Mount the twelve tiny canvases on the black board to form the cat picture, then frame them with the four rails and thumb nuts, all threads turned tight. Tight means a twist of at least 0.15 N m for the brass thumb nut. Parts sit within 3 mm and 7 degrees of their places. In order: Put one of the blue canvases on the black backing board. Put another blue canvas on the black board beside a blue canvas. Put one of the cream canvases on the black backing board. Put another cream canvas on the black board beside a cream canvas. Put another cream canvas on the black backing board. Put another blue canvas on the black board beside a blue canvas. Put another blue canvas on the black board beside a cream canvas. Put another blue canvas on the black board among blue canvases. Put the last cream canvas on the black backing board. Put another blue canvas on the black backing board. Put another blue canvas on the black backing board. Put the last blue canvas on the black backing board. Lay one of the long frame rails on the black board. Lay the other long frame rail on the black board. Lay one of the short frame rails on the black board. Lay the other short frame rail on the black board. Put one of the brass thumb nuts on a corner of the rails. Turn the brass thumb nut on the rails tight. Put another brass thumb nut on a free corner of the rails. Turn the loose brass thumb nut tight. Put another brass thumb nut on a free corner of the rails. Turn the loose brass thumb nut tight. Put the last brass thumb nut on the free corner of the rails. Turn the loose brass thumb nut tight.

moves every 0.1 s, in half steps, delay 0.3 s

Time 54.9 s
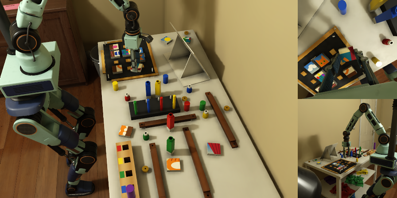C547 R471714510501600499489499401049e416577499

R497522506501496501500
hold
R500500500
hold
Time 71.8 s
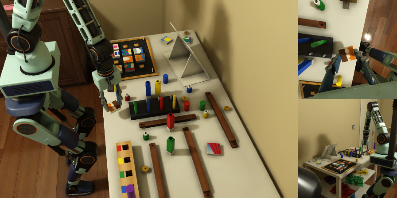C547 R450714446501600499423501436049e411571473

R494488624501388501500
R496494627501392501500
R491500627501392501500
R487506626503392500500
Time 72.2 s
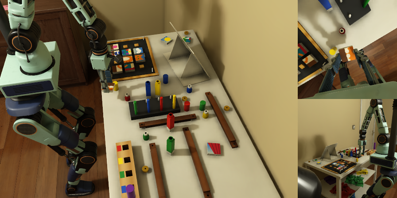C547 R443710473501600499498499400049e398565479

R485512624504392502500
R498514626503392503500
R512516626501394501500
R519518614503408500500
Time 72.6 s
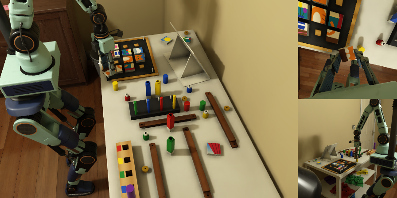C547 R440710500501600500573499431049e396565485

R520522597503424500500
R517528561503450500500
R510530531503474500500
R504518510
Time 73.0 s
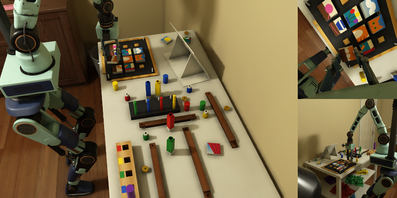C547 R442714526500600500600500500049e405570493

hold
R499500499500500500500
R500500500
R500502500
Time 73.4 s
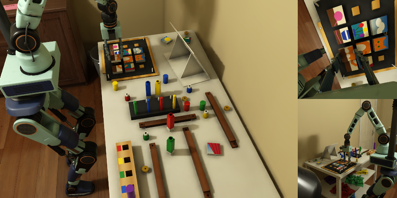C547 R444719532500600501598500518049e412574497

R500512500
R500522500
R500522500
R500516500
